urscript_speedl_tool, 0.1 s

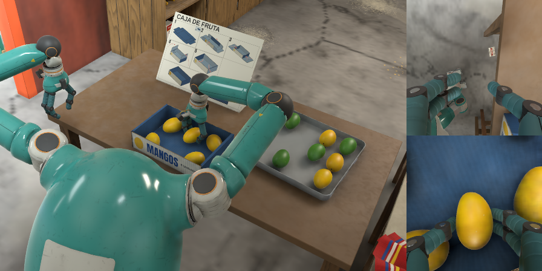R 12 1007 1198, -7 99 8, -60 -10 79, 45, tips 0 -31 145, 12 30 147, -12 31 146. L -438 885 1159, 0 100 -1, 56 1 83, 39, tips 0 29 145, 12 -27 146, -12 -27 146. Base. Camera 1839, 3 64 76, 100 -5 0

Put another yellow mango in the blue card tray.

speedl(in_tool([0.004, -0.007, -0.016, 0.00, 0.00, 0.00]), a=5) # right
rq_move(168) # right
set_thumb([0.000, -0.040, 0.000]) # right
set_index([0.000, 0.040, 0.000]) # right
set_middle([0.000, 0.041, 0.001]) # right
speedl(in_tool([0.000, 0.000, 0.000, 0.00, 0.00, 0.00]), a=5) # left
rq_move(175) # left
set_thumb([0.000, 0.000, 0.000]) # left
set_index([0.000, 0.000, 0.000]) # left
set_middle([0.000, 0.000, 0.000]) # left
set_base([0.000, 0.000, 0.00])
